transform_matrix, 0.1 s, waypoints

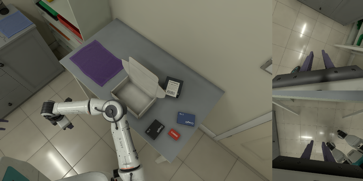R 440 52 956, 1 3 -100, -87 -49 -3, 38. L 558 471 871, 21 -2 -98, 88 -44 20, 38. Base. Camera 102 -262 1932, 42 -10 -90, -24 -97 0
right matrix: 0.495 -0.869 0.014 0.440 -0.869 -0.495 0.026 0.052 -0.015 -0.025 -1.000 0.956; gripper: 0.038
left matrix: 0.428 0.878 0.212 0.558 0.900 -0.435 -0.015 0.471 0.079 0.198 -0.977 0.871; gripper: 0.038
base: 0.000 0.000 0.000

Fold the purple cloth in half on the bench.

right matrix: 0.495 -0.869 0.013 0.440 -0.869 -0.495 0.027 0.052 -0.017 -0.024 -1.000 0.956
left matrix: 0.432 0.877 0.212 0.559 0.898 -0.439 -0.014 0.471 0.081 0.196 -0.977 0.871
base: 0.005 0.000 -0.002
